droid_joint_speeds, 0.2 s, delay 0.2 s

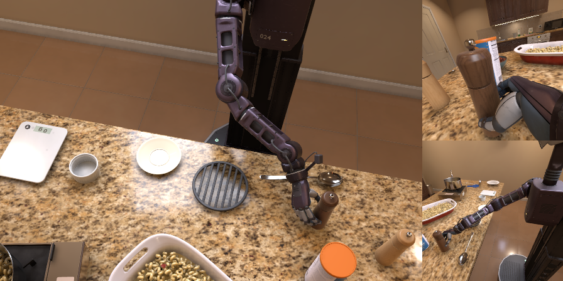R joints 58 -6 -76 53 14 -32 112, 622 221 67, 17 76 -62, 97 -22 0, 44, tips 13 11 105, 17 68 105, 3 68 105, -10 64 102, -23 62 92. Torso joints 767. Camera 1196 -33 1168, -57 -8 -82, -19 98 4

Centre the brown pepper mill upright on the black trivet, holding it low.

[0.07, 0.42, 0.17, 0.87, 0.05, -0.64, 0.01, 0.64, 0.000, 0.000, 0.000, 0.000, 0.000, 0.000, 0.000, 0.000, 0.000, 0.000, 0.000, 0.000, 0.000, 0.000, 0.000, 0.000]
